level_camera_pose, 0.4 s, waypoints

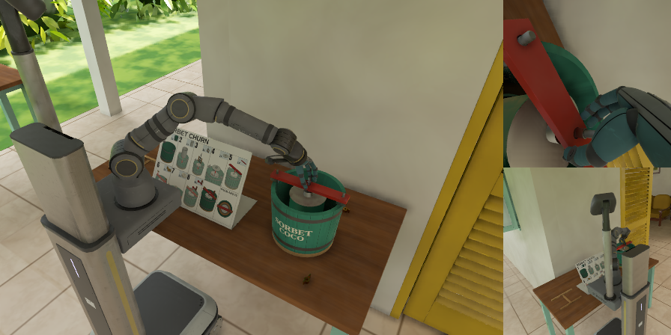R 195 738 936, 28 92 -27, 53 8 84, 39, tips 13 12 105, 18 64 105, 3 63 105. Base. Camera 1700, 0 59 81, 100 -1 0
R549685484528592473553508584039t500500500i500500500m500500500 B500500500

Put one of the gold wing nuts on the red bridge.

R549669484528592473553508584043t500499500i500503500m500504500
